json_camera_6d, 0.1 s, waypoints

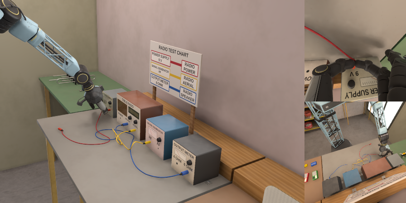R -282 52 1721, 31 69 66, -55 -43 71, 0, tips 0 -13 159, 30 94 176, 0 8 161, -30 95 176. Camera 680, 3 -94 -34
{"arm": {"position": [-0.282, 0.052, 1.721], "rotation": [-0.777, 0.580, -0.245, -0.549, -0.434, 0.714], "gripper": 0.000, "thumb": [0.000, -0.013, 0.159], "index": [0.030, 0.094, 0.176], "middle": [0.000, 0.008, 0.161], "ring": [-0.030, 0.095, 0.176]}}

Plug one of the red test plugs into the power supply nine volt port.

{"arm": {"position": [-0.275, 0.050, 1.725], "rotation": [-0.774, 0.583, -0.245, -0.552, -0.434, 0.712], "gripper": 0.000, "thumb": [0.000, 0.002, 0.149], "index": [0.030, 0.094, 0.176], "middle": [0.000, -0.013, 0.145], "ring": [-0.030, 0.094, 0.177]}}
